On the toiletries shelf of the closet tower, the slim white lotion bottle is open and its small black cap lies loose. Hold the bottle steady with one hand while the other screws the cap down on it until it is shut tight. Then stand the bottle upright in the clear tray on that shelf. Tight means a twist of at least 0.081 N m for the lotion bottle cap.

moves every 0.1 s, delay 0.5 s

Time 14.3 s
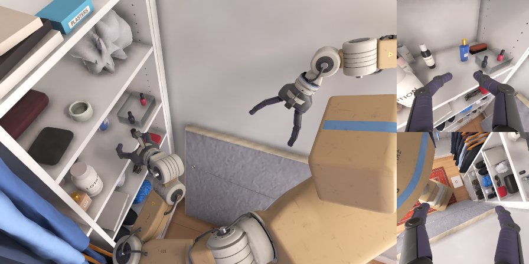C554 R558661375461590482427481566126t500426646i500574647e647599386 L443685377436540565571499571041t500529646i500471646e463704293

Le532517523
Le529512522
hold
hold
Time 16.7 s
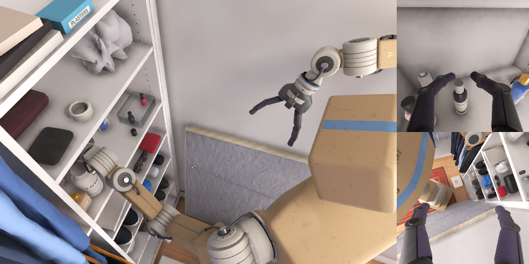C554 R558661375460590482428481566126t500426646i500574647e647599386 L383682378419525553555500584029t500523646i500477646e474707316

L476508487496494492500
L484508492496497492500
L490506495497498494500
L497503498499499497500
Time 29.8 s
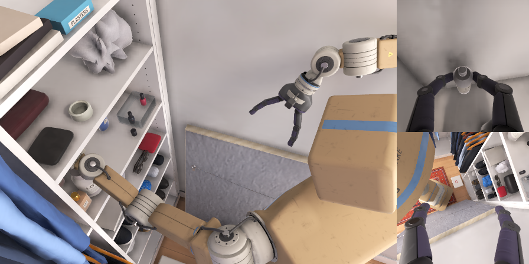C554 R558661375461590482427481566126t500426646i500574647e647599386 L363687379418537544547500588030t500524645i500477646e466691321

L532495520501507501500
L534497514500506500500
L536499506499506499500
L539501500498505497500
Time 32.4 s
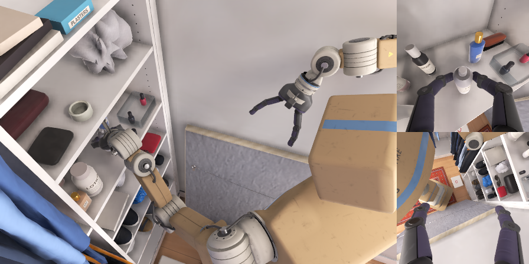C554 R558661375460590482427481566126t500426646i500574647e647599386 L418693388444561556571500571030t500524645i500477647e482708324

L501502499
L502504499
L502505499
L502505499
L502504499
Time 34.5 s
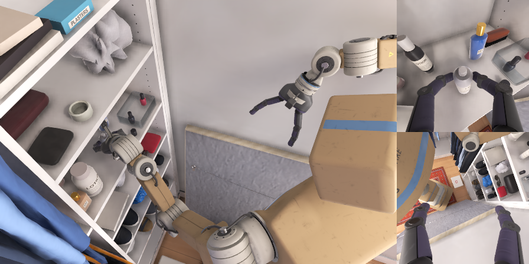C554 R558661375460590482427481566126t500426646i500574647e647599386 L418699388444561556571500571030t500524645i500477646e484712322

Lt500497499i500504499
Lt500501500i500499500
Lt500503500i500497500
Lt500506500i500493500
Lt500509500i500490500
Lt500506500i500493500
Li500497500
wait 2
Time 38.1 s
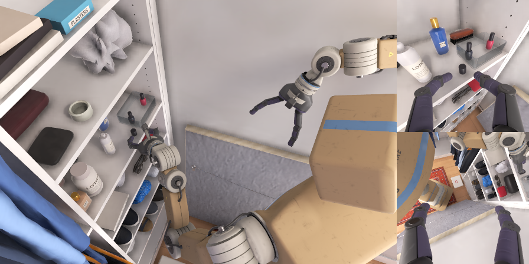C554 R558661375460590482428481566126t500426646i500574647e647599386 L445708400445546570579500561039t500529646i500473647e485721305

hold
Lt500502500
hold
Lt500495500i500505500
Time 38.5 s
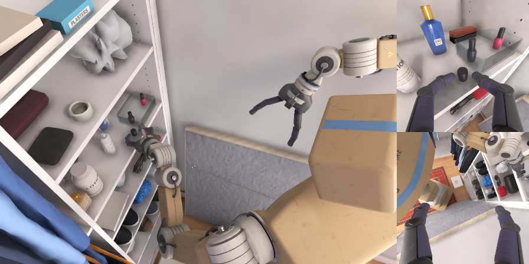C554 R558661375460590482427481566126t500426646i500574647e647599386 L439715407444543570578500562027t500524645i500480645e485720307

L501499499500499500500t500495500
L500499499t500495500i500505500
Lt500495500i500505500
Lt500495500i500505500
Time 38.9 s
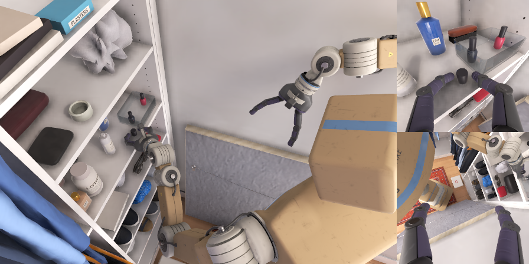C554 R558661375460590482427481566126t500426646i500574647e647599386 L439716408444543571578500562034t500526646i500475647e485720307

Lt500495500i500505500
Lt500498499i500504498
Lt500494498i500510496
L501496499t500490496i500516493
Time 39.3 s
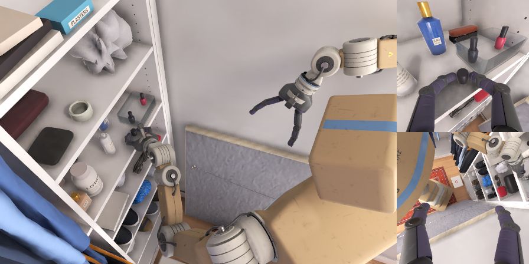C554 R558661375460590482427481566126t500426646i500574647e647599386 L438716408443543570578500563022t500520646i500481647e485720307

L499487497t500489496i500516494
L497475494i500516494
L494463491500498500500
L491455488500495500500i500516494
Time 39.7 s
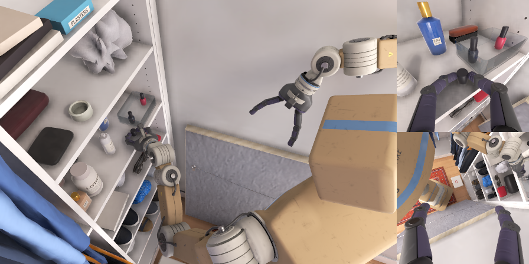C554 R558661375460590482427481566126t500426646i500574647e647599386 L438716408443543570578500563019t500518646i500482647e485720307

L487452485500492500500
L484454481500490500500
L481462478500491500500
L478470475500493500500
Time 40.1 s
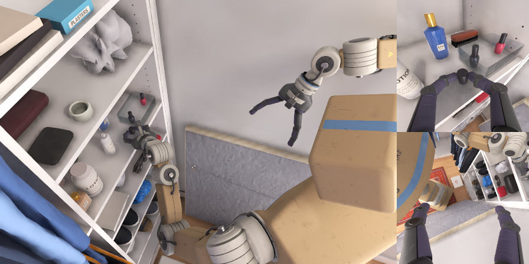C554 R558661375460590482427481566126t500426646i500574647e647599386 L437707406443543570577500564017t500517646i500483646e484718310

L478483475500496500500
L480493478
L484498482
L489499487
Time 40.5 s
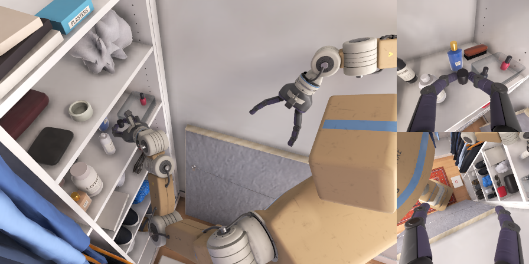C554 R558661375460590482427481566126t500426646i500574647e647599386 L429689399435543562569500572017t500517646i500483646e476710314

L494498492
L499498497500499500500
hold
hold
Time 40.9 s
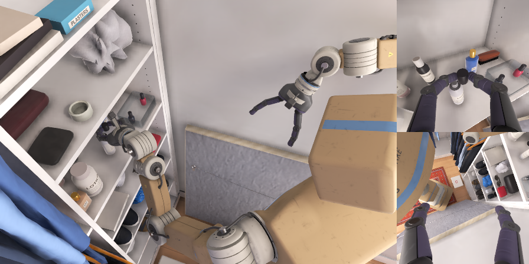C554 R558661375460590482427481566126t500426646i500574647e647599386 L421685390433544560567500574017t500517646i500483646e478711315

L502499499
L502501498
L502504498
L502505499
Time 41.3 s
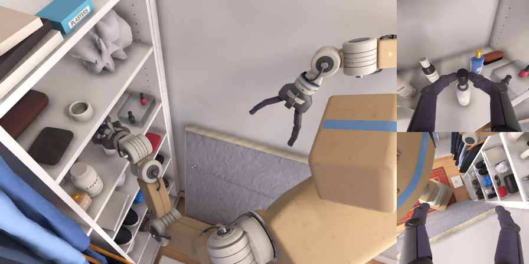C554 R558661375461590482427481566126t500426646i500574647e647599386 L418685388432543559566501575017t500517646i500483646e478712314

L502505499
L502505499
L501505499
L501505500
L502504500
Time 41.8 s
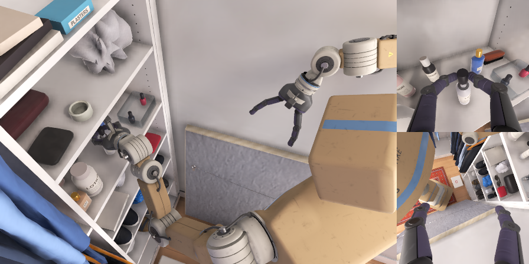C554 R558661375460590482427481566126t500426646i500574647e647599386 L419686388432543559566500575017t500517646i500483646e478712314

L502503499
L502503499
hold
hold
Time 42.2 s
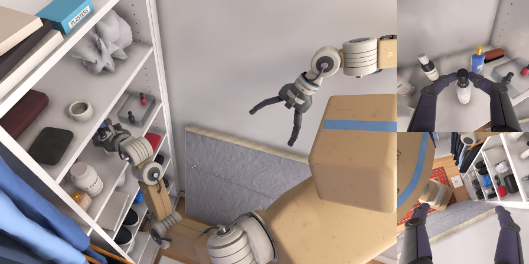C554 R558661375460590482427481566126t500426646i500574647e647599386 L418689388432543559566500575017t500517646i500483646e479714313

Li500515495
L501500499t500495498i500507498
L501501499501500500500t500501500i500500499
Lt500503500i500498500
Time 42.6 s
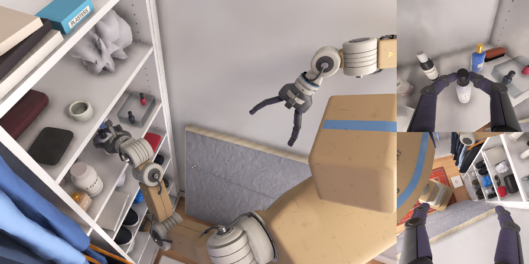C554 R558661375460590482427481566126t500426646i500574647e647599386 L419690388432543559566500575017t500517646i500483646e480714312

L502501499t500504500i500496500
L502501499501500501500t500512500i500488500
L502501500501500502500t500515500i500485500
L502502500501500502500t500511500
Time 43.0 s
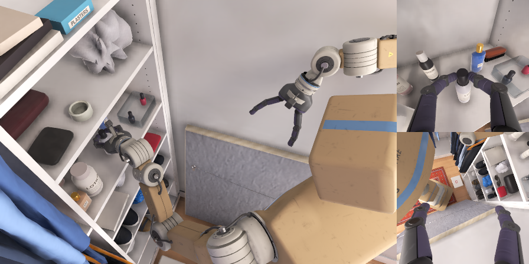C554 R558661375460590482427481566126t500426646i500574647e647599386 L419690388432543559566500575019t500518646i500482646e480715312

L501503499502500502500i500494500
L501505499502500503500e501505490
L502506499503500504500e499505486
L502509499504500504500e499505482
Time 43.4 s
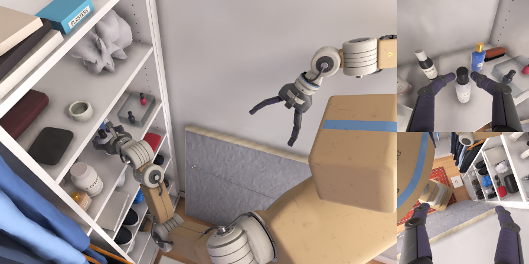C554 R558661375461590482427481566126t500426646i500574647e647599386 L419692388432542560566500575040t500529646i500472646e480715311

L502511499504500505500e499505481
L501511499504500505500e499505482
L502511499504500505500e500505483
L502509499504500505500e501504487
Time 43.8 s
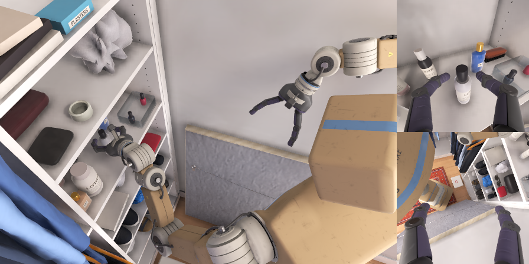C554 R558661375460590482427481566126t500426646i500574647e647599386 L419694388430537561566500575051t500534646i500467646e480717306

L502508499503500504500e502503490
L501504499502500502500e501502495
hold
L502499500
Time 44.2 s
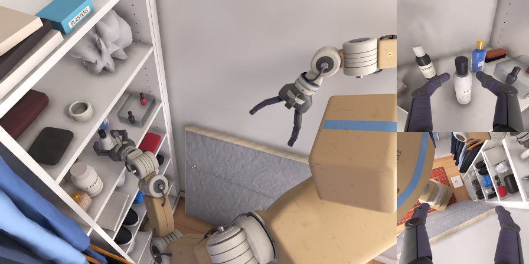C554 R558661375460590482427481566126t500426646i500574647e647599386 L419698388428529563566500575051t500534646i500467646e480719298

hold
hold
R501501500501501499500t500505500i500494500 L501499499t500495500i500505500
R500502500502502498500t500512500i500488500 L500499499
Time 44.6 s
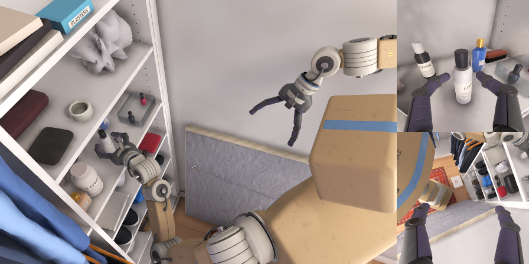C554 R558661375460590482427481566126t500426646i500574647e647599386 L419701388427524564566500575051t500534646i500467646e480720296

R499503500503503497500t500511500i500489500 Lt500495500i500505500
R498504501504503497500t500509499i500490499 Lt500495500i500505500
R498506502504504497500t500507500i500489500 Lt500495500i500505500
R498507502505505496500t500506500i500489500 Lt500495500i500505500
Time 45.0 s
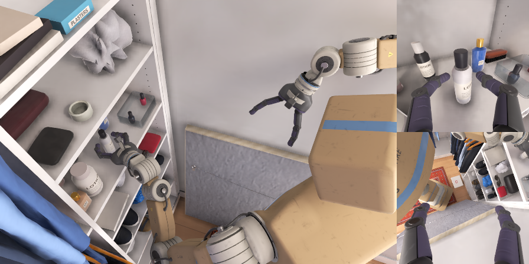C554 R558662376461591484428481567124t500429646i500570647e646599386 L419701388427524564566500575046t500532646i500469646e480720296

R497506502505505496500t500506500i500488500 Lt500495500i500505500
R497506502506506496500t500507500i500489500 Lt500496499i500505499
R497507502506506496500t500507500i500489500 Lt500490496i500515495
R498508503505506496500t500508500i500488500 L503497499t500484494i500525491
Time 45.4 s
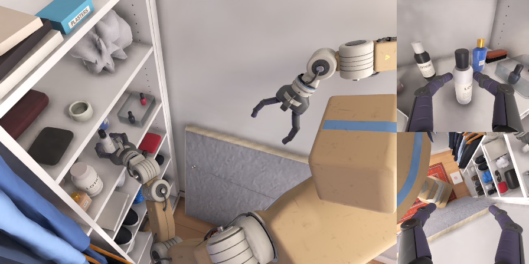C554 R556664376465593490430481569096t500442646i500555647e642597383 L418701388427524564566500575035t500526646i500474647e480720296

R498509504504506496500t500508500i500488500 L508490500500501500500t500484494i500526490
R499510505504506496500t500508500i500488500 L516484502500503500500t500483494i500527490
R500512507503507496500t500508500i500495500 L531487508501507500500
R501514510501508497500t500511500i500494500 L545494513501511500500i500526490e509506500
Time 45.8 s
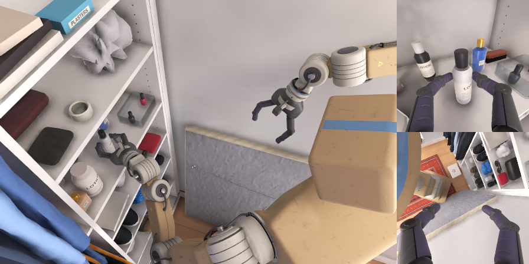C554 R555666378470595499434480573077t500449646i500543647e636595378 L418701388427524564566500575032t500524646i500475647e480720296

R502516511499508497500t500512500 L552499516500513500500
R503517512499508497500t500501500 L554501517500514500500
R503517512498508497500t500504499i500490498 L554503518500514501500e514508502
R503517511498508497500t500505500i500499500 L555503517500514501500e513506502
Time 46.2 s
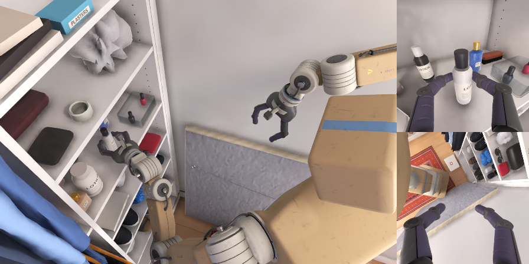C554 R553672381477597507441481578053t500461646i500530647e630595375 L427697390432524569571499570030t500523645i500476646e481721297

R504517512498507498500t500508499i500492498 L554506514500514500500e513507499
R504517512498507498500t500503500i500504500 L554509511500515500500e514508495
R503519512497508497500 L555514507500517500500e511507487
R502519511497508497500i500505501 L554518502500517500500e507505482
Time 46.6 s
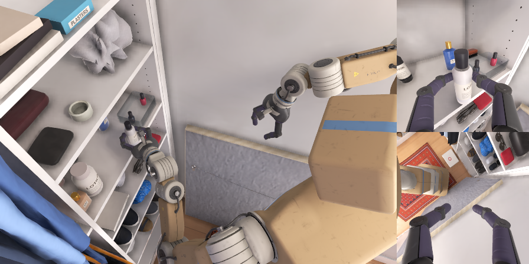C554 R554679386482598507450485585038t500469646i500523646e625598378 L449698398446524581583500556030t500523645i500476646e486724297

R502520510498508497500 L553520500500517500500
R501520510498507497500 L553521500500517500500
R500520509498506497500 L552521500500517500500
R500519508499506497500 L552521500500518500500
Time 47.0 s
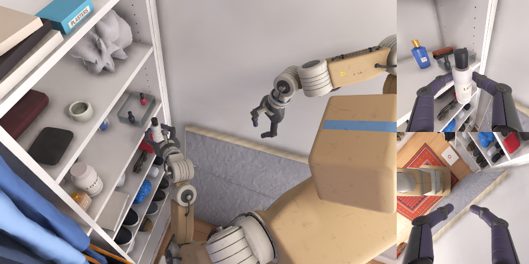C554 R555686391486599505458490590034t500474646i500524646e622601382 L469701402462524589592500539030t500523645i500476646e492727294

R500518506499505497500 L552521500500518500500
R500517505499504497500 L552520500500518500500
R500515505499504497500 L551520499500517500500
R500513504500504498500 L552520499500517500500
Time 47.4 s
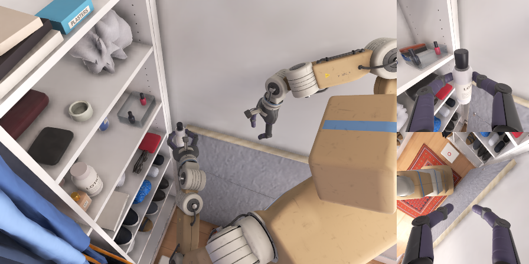C554 R555694395492600502467495594036t500473646i500526647e617606386 L490710402484524596599500516030t500523645i500476646e495729287

R500511503500503498500 L553519498500517500500
R501510503500503498500 L553516497500517500500
R501509503499503499500 L553514496500516500500
R501507502499502499500 L550513496500515500500
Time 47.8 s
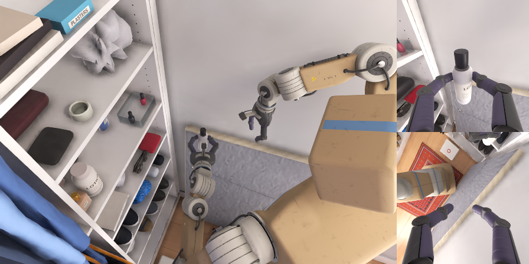C554 R554702398497600501474499597036t500473646i500526647e611611387 L515720402511524596599500489030t500523645i500476646e496729283

R501504501 L543511496500513500500
L536509496500511500500
L529507496500509500500
L523505497500507500500
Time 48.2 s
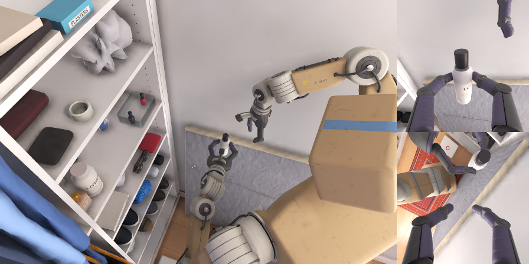C554 R554706399499600500478500598036t500473646i500526647e608614388 L534726401531524592595500468030t500523645i500476646e500731284

L513502498
hold
hold
hold
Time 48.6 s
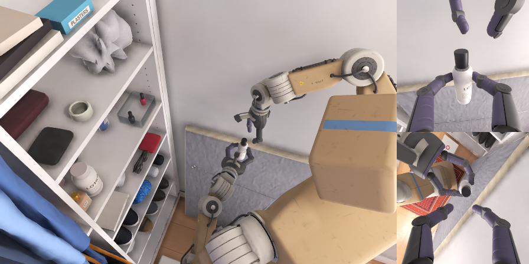C554 R554707400500600500478500598036t500473646i500526647e607615389 L550730399545524586589500454030t500523645i500476646e502731287

hold
R502499499
R503499499
hold
R502499499
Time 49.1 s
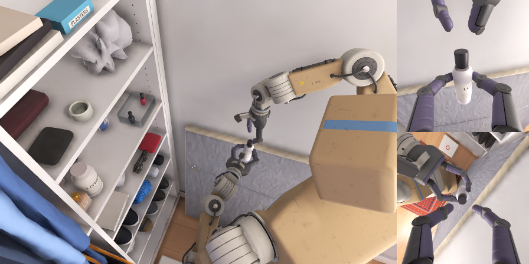C554 R554707400500600500478500598036t500473646i500526647e607615389 L553731398548524585587500451030t500523645i500476646e503731288

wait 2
R501509498502500500500i500499500
R500518497503500499500t500505499i500493498
R500522497t500500501i500499500
R501521498t500506499i500491498
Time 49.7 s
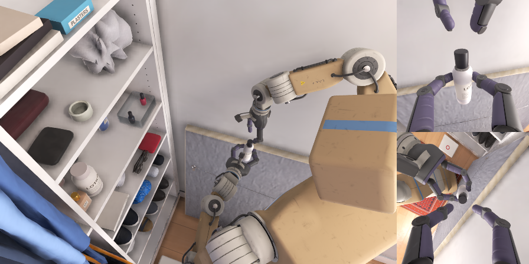C554 R554707400500600500478500598036t500473646i500526647e608615389 L553731398548524585587500451030t500523645i500476646e503731288

R502517499501500500500t500499500i500502501
R502512499t500499500
R501506499
R501502499
hold
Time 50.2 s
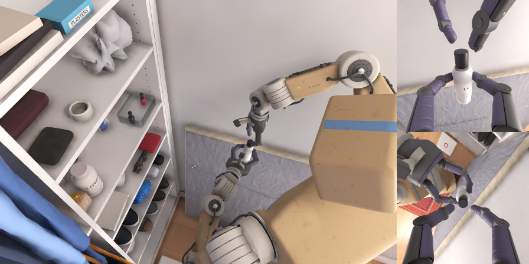C554 R554714399501600502478498598031t500475646i500523646e604619390 L553731398548524585587500451030t500523645i500476646e503731288

hold
Rt500505500i500495500
hold
Rt500505500i500495500
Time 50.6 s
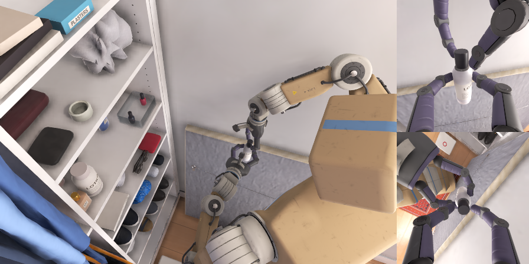C554 R554719399501600503478497598032t500475646i500524646e603621390 L553731398548524585587500451030t500523645i500476646e503731288

Rt500505500i500495500
Rt500504500i500495500
Rt500502500i500499500
Rt500508497i500487495
Rt500516493i500475488
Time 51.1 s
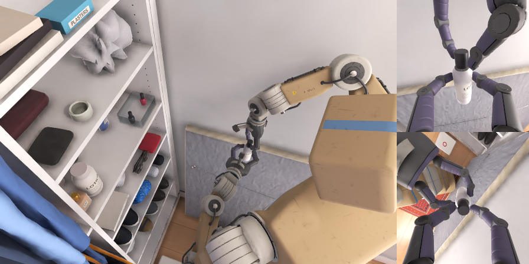C554 R554719399501600503478497598023t500480646i500520647e603621390 L553731398548524585587500451030t500523645i500476646e503731288

R502500499500503500500t500523489i500466482
R502499499500514501500i500468483
R501499499500528501500i500468483
R501499499501542501500t500522489 L502500500
